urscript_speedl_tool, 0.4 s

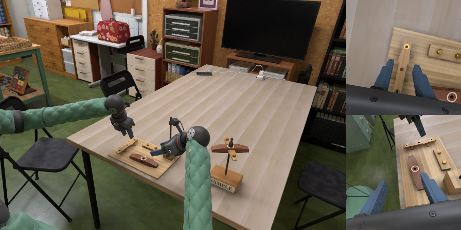R -39 616 842, -71 57 42, 51 1 86, 64. L -203 682 1046, 18 94 29, 84 0 -54, 36. Base. Camera 764, 2 47 88, 100 -3 0

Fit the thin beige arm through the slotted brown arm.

speedl(in_tool([-0.024, 0.071, 0.199, 0.07, -0.01, -0.06]), a=5) # right
rq_move(113) # right
speedl(in_tool([0.000, -0.004, 0.001, 0.02, -0.01, -0.01]), a=5) # left
rq_move(178) # left
set_base([0.000, 0.000, 0.000])
